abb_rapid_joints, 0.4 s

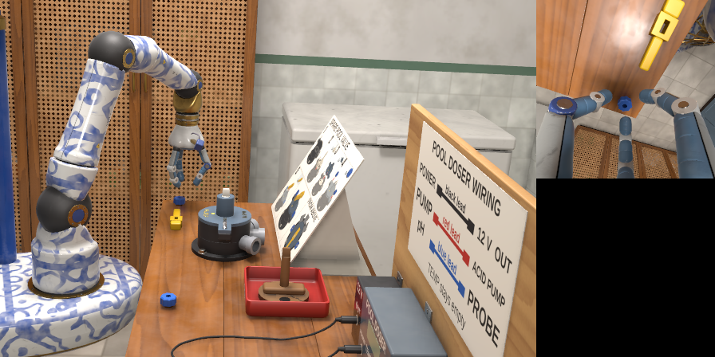R joints -25 16 17 100 -5 66 -112, 393 274 924, -1 -1 -100, -91 41 1, 42, tips 0 -29 146, 25 15 147, -25 15 146. Torso joints 407. Camera -85 -1486 1507, 36 89 -30, 93 -36 6
MoveAbsJ [-25.3,16.4,17.1,99.5,-5.3,65.8,-111.6], vmax, fine, tool0;
g_MoveTo 41.8;
Set_thumb [0.0,-28.7,146.2];
Set_index [24.9,14.8,146.5];
Set_middle [-25.2,14.5,146.4];
Set_torso [406.9];

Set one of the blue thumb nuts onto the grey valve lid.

MoveAbsJ [-27.9,22.1,20.0,97.5,-8.1,62.0,-117.5], vmax, fine, tool0;
g_MoveTo 41.6;
Set_index [24.8,14.9,146.2];
Set_middle [-25.0,14.3,146.0];
